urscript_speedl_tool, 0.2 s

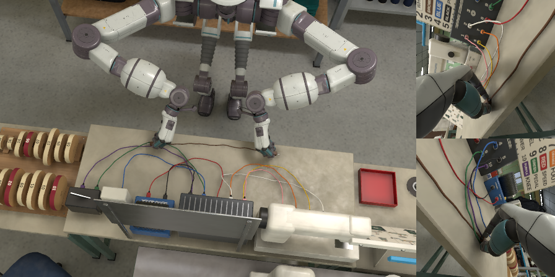R -213 1736 787, -57 82 -7, -3 -11 -99, 3, tips 20 41 154, 24 74 156, 8 55 93. L 304 1737 745, 55 81 -18, 17 10 98, 3, tips 20 -41 154, 24 -74 156, 9 -54 93. Base. Camera 1757, 1 91 42, 100 -1 0

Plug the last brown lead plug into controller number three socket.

speedl(in_tool([0.000, 0.000, 0.000, 0.00, 0.00, 0.00]), a=5) # right
rq_move(255) # right
set_thumb([0.006, 0.034, -0.011]) # right
set_index([0.005, -0.039, -0.012]) # right
set_middle([0.000, 0.000, -0.016]) # right
speedl(in_tool([0.000, 0.000, 0.000, 0.00, 0.00, 0.00]), a=5) # left
rq_move(255) # left
set_thumb([0.002, -0.026, -0.010]) # left
set_index([0.004, 0.028, -0.014]) # left
set_middle([0.002, 0.003, -0.015]) # left
set_base([0.000, 0.000, 0.00])
